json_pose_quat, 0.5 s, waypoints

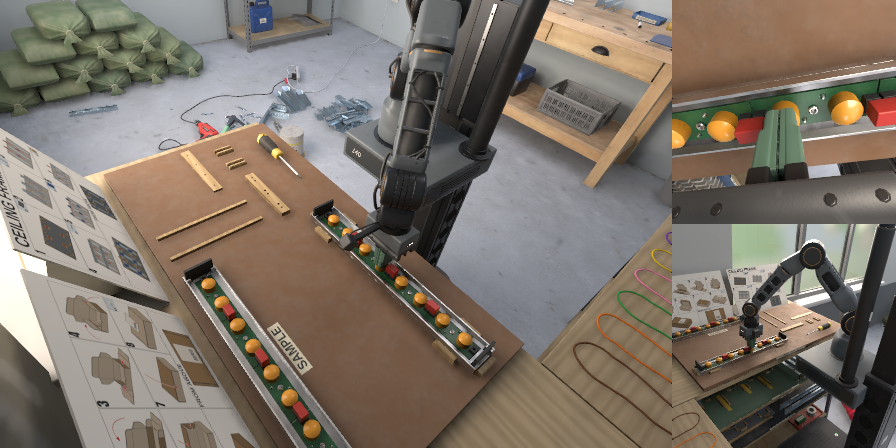R 394 275 60, 0 0 -100, 0 -100 0, 0. Base. Camera 850 581 680, -50 -50 -71, -77 64 9
{"arm": {"position": [0.394, 0.275, 0.060], "rotation": [0.002, -1.000, 0.000, -0.002], "gripper": 0.000}, "base": [0.000, 0.000, 0.000]}

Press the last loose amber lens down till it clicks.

{"arm": {"position": [0.394, 0.275, 0.070], "rotation": [0.000, -1.000, 0.000, 0.000], "gripper": 0.040}}
